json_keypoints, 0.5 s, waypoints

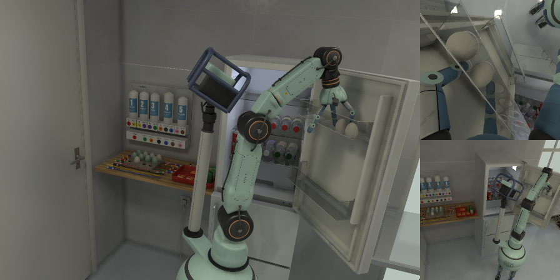R 335 -105 654, 31 -13 -94, -25 94 -21, 103, tips 0 -52 147, 97 56 127, -12 8 147. Base. Camera -654 -833 925, 49 81 -31, 86 -50 7
{"arm": {"points": [297.9, -89.0, 767.3, 350.4, -162.7, 667.3, 319.6, -46.5, 641.2], "thumb": [0.0, -51.7, 146.8], "index": [96.9, 56.0, 127.3], "middle": [-12.3, 8.4, 147.1]}, "base": [0.0, 0.0, 0.000]}

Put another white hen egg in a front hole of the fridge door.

{"arm": {"points": [271.4, -79.0, 831.2, 347.7, -159.2, 753.9, 325.9, -44.6, 712.6], "thumb": [0.0, -52.0, 146.8], "index": [97.6, 56.4, 126.5], "middle": [-12.8, 8.2, 146.7]}, "base": [0.0, 0.1, 0.000]}
